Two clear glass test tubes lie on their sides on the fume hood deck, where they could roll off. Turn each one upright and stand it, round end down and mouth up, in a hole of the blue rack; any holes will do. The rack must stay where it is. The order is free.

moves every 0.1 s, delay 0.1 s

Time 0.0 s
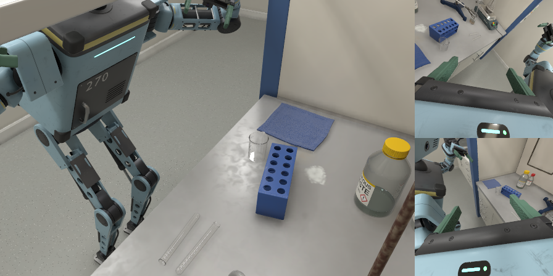C538 R408572408580532551558478422110e337626391 L500587503483543411407464501110e520622601

hold
R503507498
R508517494
R514530490
R520540487
R523545485
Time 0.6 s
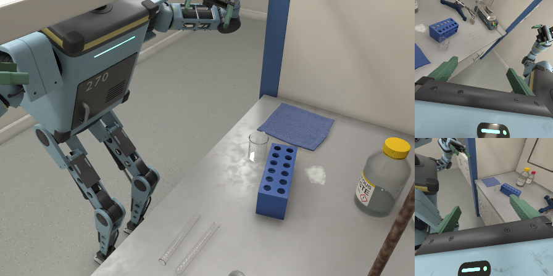C538 R413581405580532551558478422110e338631393 L500587503483543411407464501110e520622601

R525546485
R526545485
R527544485500500500491
R529543485
R532541486500500500485e502507503
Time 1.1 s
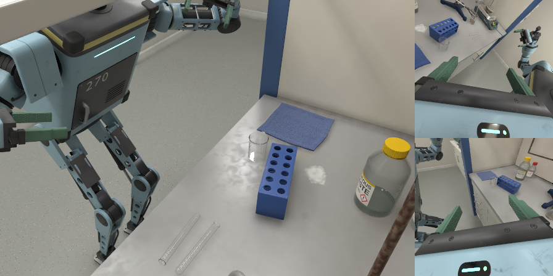C538 R427606397580531551559478422101e340645398 L500587503483543411407464501110e520622601

R534539486499501501500e504501498
R536537486498501502490e508497494
R538533487496500505500e513487486
R538529489492499509500e516475480
R535525490490499512491e519471478
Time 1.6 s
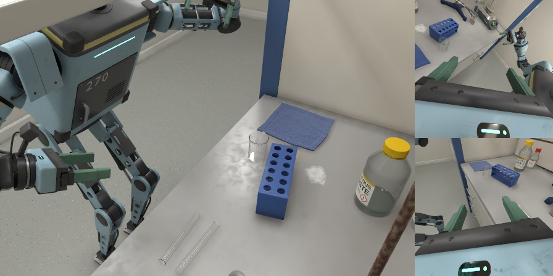C538 R447626389578538550560478423081e344645395 L500587503483543411407464501110e520622601

R531519491489500513500e524476480
R528516491489500513492e534489484
R529514491489500513500e543495487
R531513492488500514492e548497490
R531512493488499515500
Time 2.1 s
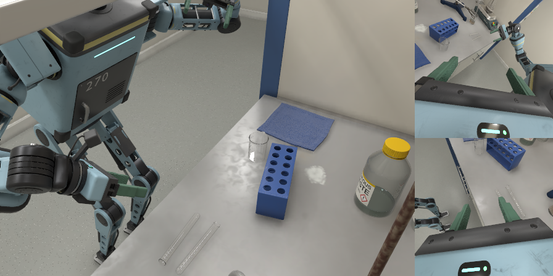C538 R463637385564565541567479429057e360636386 L499587503483543411407464501110e520622601

R531511493488499515493
R530510493488499514500
R529509493487499514497
R529509494487499514500
R528509495488499514500
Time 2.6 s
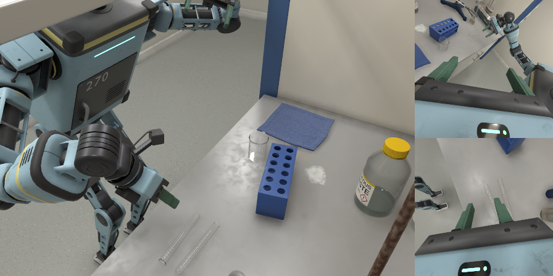C538 R480643381542587525574483436046e388632384 L500587503483543411407464501110e520622601

R527509494488499514500
R525509494488499514500
R524510495488499514500
R522510495488499514500e537478514
R519511495487499514500e535479516
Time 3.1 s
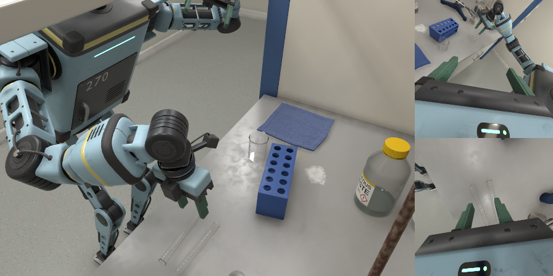C538 R494648378516599505580490440046e412623389 L500587503483543411407464501110e520622601

R515512495487498514500
R512514496488498514500
R510515496489499513500
R506515497491499511500
R502513499494499507500
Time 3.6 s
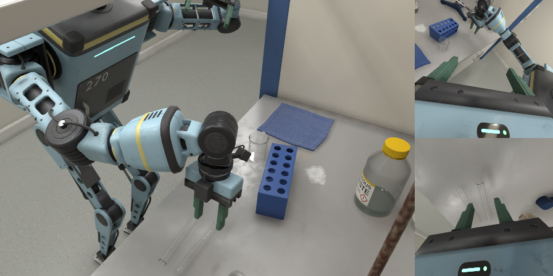C538 R501655375490598483583499444046e431615400 L500587503483543411407464501110e520622601

R501507499497500503500
hold
hold
R498503501
R496507501500500500496
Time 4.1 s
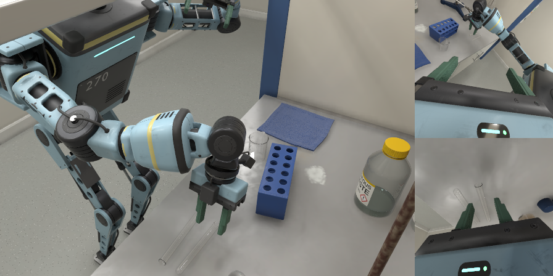C538 R501658375486597479583500444046e435615403 L500587503483543411407464501110e520622601

R496510500
R498510500500500500494
R499511500
R499511500
R500510500
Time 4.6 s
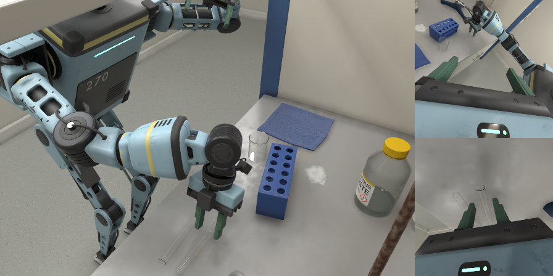C538 R500663375485597479583500444039e433618402 L500587503483543411407464501110e520622601

R500508500
R500505500
R500503500
hold
R500501500500500500461
hold
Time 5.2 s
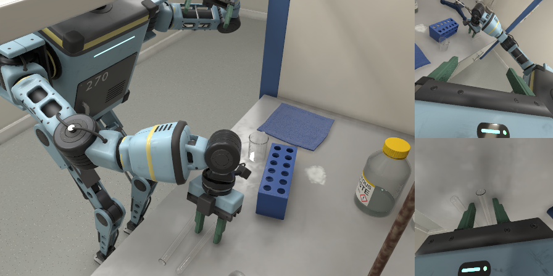C538 R500666375486597479583500444039e432619402 L499587503483543411407464501110e520622601

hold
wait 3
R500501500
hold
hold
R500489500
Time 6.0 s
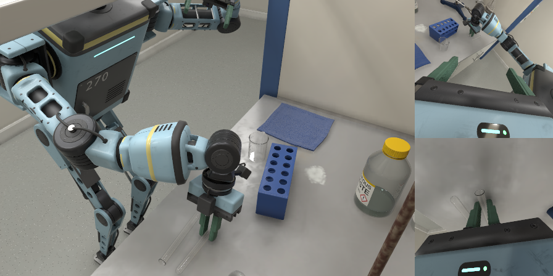C538 R500666375486597479583500444015e432619402 L500587503483543411407464501110e520622601

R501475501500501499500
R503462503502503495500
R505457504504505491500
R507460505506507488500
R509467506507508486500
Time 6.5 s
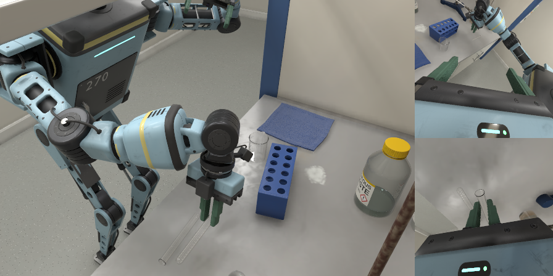C538 R501652376492598482580496441016e431613400 L500587503483543411407464501110e520622601

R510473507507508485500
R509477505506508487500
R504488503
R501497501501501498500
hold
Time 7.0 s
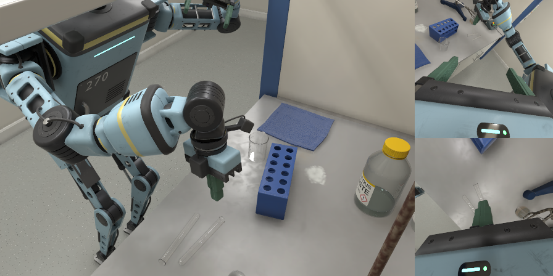C538 R505638379512599492570486430000e427610396 L499587503483543411407464501110e520622601

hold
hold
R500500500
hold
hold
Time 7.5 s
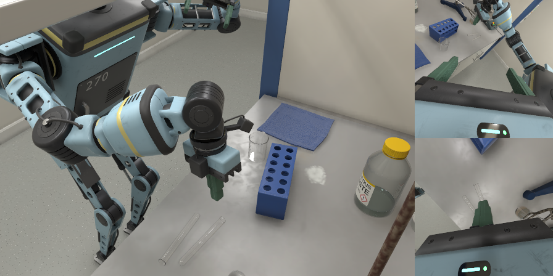C538 R505639379512599492570486430000e427611396 L500587503483543411407464501110e520622601

R500508500499499503510
R499518500497498506533
R499526500496497510500
R499529500495496512524
R499529500495496513500
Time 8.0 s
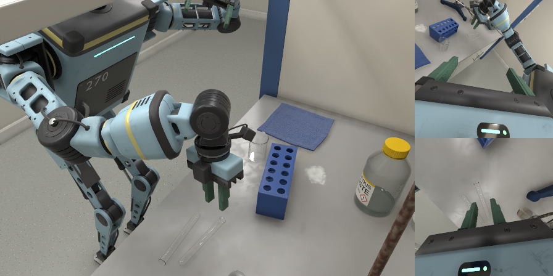C538 R505645379504599489573490432033e430612398 L500587503483543411407464501110e520622601

R498526500495496513500
R498519499495497510500
R499513499497498507500
R499506500498499504500
hold
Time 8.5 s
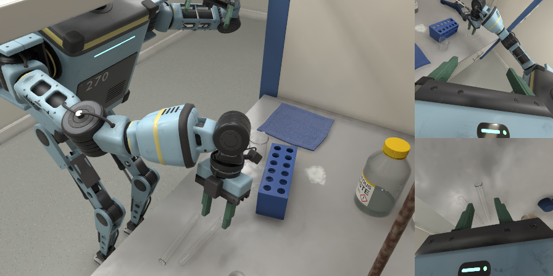C538 R504658378485597481578500437046e438613406 L500587503483543411407464501110e520622601

R500500500
hold
R500501500
R498503500
R497506499501500500496
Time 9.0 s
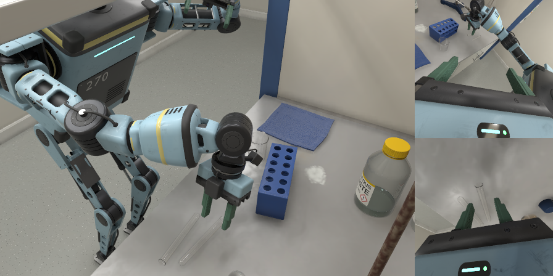C538 R504658378484596479578500438046e438613407 L500587503483543411407464501110e520622601

R497509499
R498510500500500500497
R499511500
R499511500
R499510500
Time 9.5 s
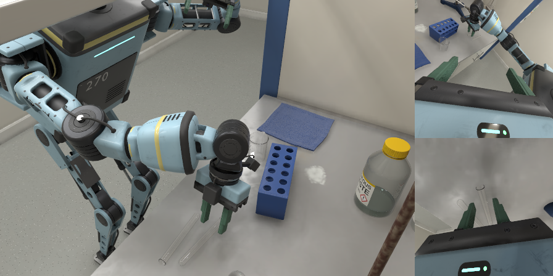C538 R503663378484597480578500438039e437616405 L500587503483543411407464501110e520622601

R500508500
R501505500
R500503500
R500501500
hold
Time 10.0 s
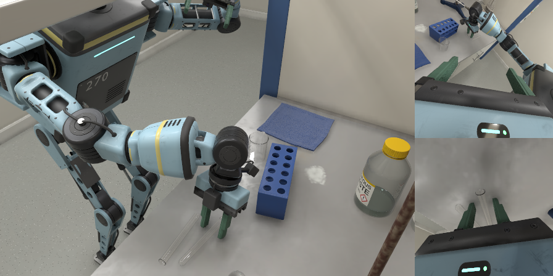C538 R503666378484597480578500438039e436618405 L500587503483543411407464501110e520622601

R500501500500500500461
hold
hold
hold
hold
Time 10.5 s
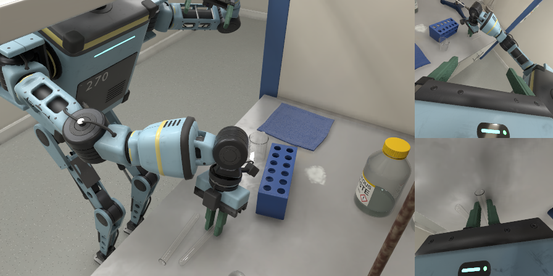C538 R503666378484597480578500438015e436618405 L500587503483543411407464501110e520622601

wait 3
R500488500
R501474500501501499500
R504460502503503494500
R505456504505506490500
R507458505506507487500
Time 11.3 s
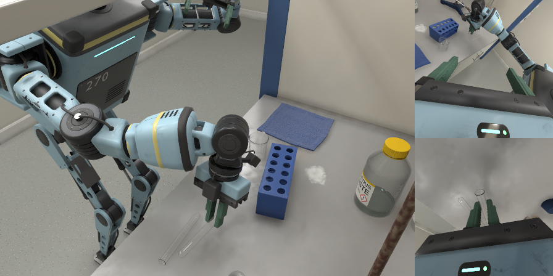C538 R504657379487598482577498436015e436613404 L500587503483543411407464501110e520622601

R509466506506508485500
R510471506507509484500
R510473506507508484500
R511475507507508484500e490504492
R512477508507509484500
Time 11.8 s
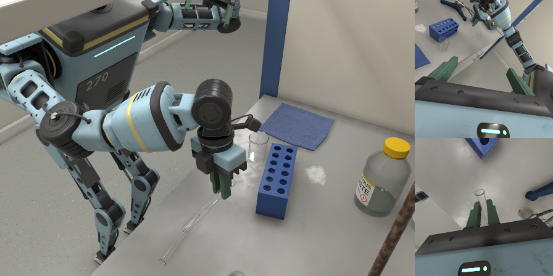C538 R508638382513599494564487425015e430609398 L500587503483543411407464501110e520622601

R513480509507509484500
R514480509506508484500
R514482509506508484500
R514484509507508485500
R515485509507508485500
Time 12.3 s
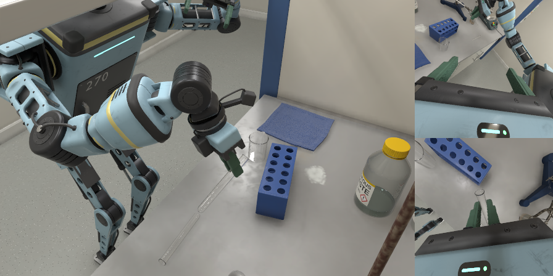C538 R515626387542591501546480414015e425612395 L500587503483543411407464501110e520622601

R515486509507509484500
R515487509507509484500
R515489510507508484500
R515490510506508484500
R515492509506509484500
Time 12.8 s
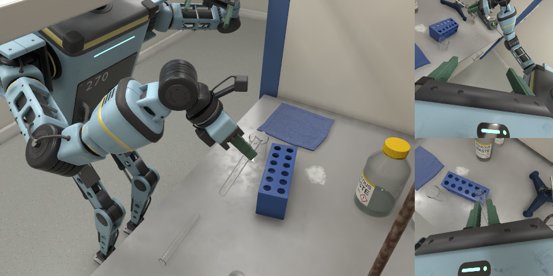C538 R523618392567574504526482405015e422619393 L500587503483543411407464501110e520622601

R515493508507509484500
R514494508507508484500
R513495508506508484500
R513497508506509484500
R512499507507509484500
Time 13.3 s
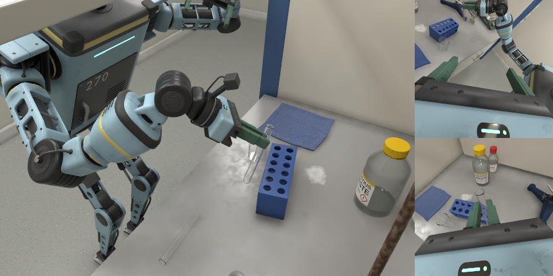C538 R531615397586551499506489401015e419629395 L500587503483543411407464501110e520622601

R511500507507508484500
R510503507505506487500
R509505506503505491500
R506504503
hold
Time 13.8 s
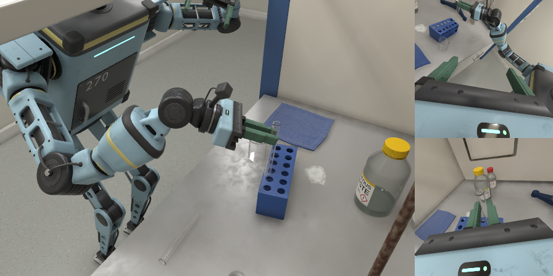C538 R537615401596528492491500400015e419641400 L500587503483543411407464501110e520622601

R500500500500500500500
hold
hold
R500502503
R501504505
R501507505
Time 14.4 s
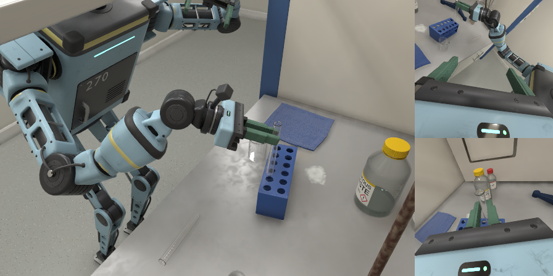C538 R537616401596527491491500400015e420642400 L500587503483543411407464501110e520622601

R501508503
R500510501
R500511500
R500513500
R500516500
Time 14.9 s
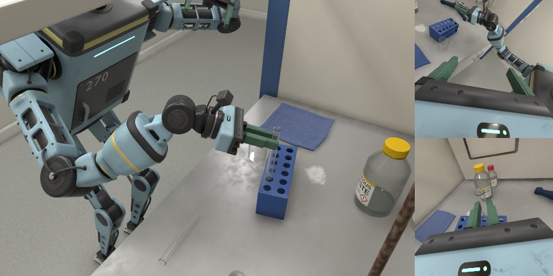C538 R538621403596527491491500400015e419645401 L500587503483543411407464501110e520622601

R500519500
R500520500
R500521500
R500519500
R500517500
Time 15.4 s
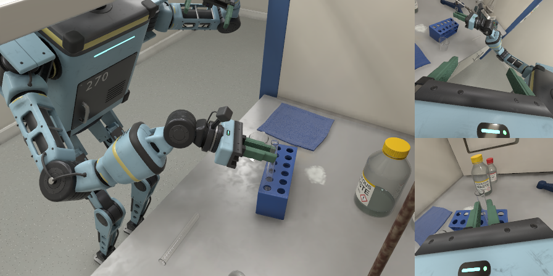C538 R538631403596527491491500400015e416650403 L500587503483543411407464501110e520622601

R500514500
R500511500
R500507500
hold
hold
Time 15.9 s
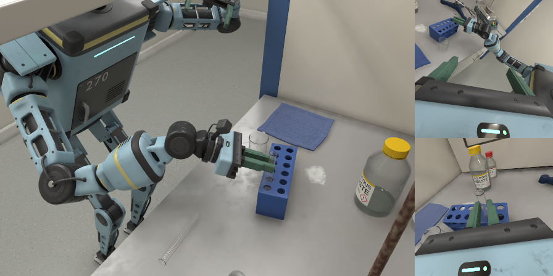C538 R538637403596527491491500400015e414653404 L500587503483543411407464501110e520622601

hold
R500502500500500501525
hold
hold
hold
hold
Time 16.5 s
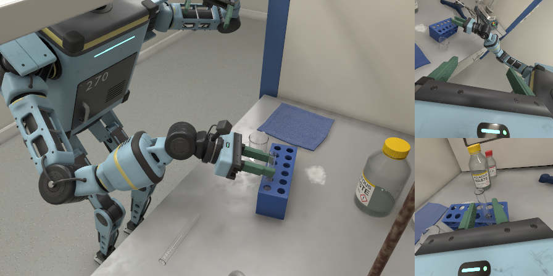C538 R538638403596527491491500400040e414654404 L500587503483543411407464501110e520622601

hold
R494496500
R482491500
R472489498503502501500
R468491494508507504500
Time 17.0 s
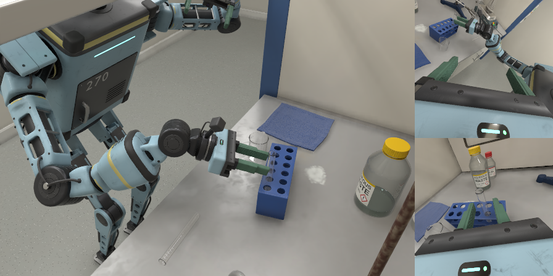C538 R533636403596528491490501400040e412654403 L500587503483543411407464501110e520622601

R471495492511510506500
R478498492513511507500
R482501491514512507500
R484503490514512507500
R485504489513512508503
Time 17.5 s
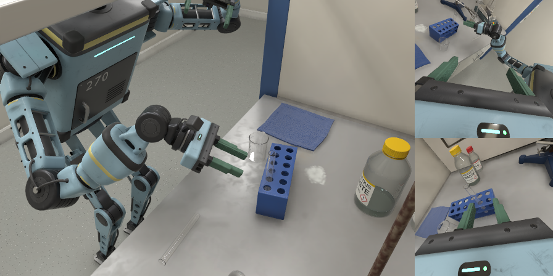C538 R519634399589541481471520407040e407655401 L500587503483543411407464501110e520622601

R485504489513512508500
R485504489513512507500
R486505488513512507500
R487506487513512507500
R487506486513512507500
